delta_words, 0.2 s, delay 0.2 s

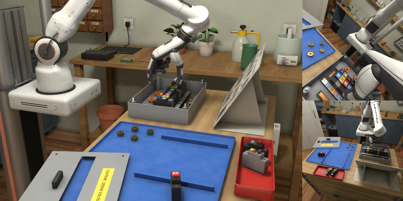R 51 457 1402, 1 100 3, -99 1 11, 62, tips 21 9 177, 21 123 178, 9 62 105, -14 57 94, -31 56 84. Base. Camera 599, -1 36 93, 100 2 0

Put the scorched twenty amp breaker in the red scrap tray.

R right 14 away 38 tipnear 1 ccw 41 close 1t500500500i500500500m500500500r500500500l500500500 B500500500
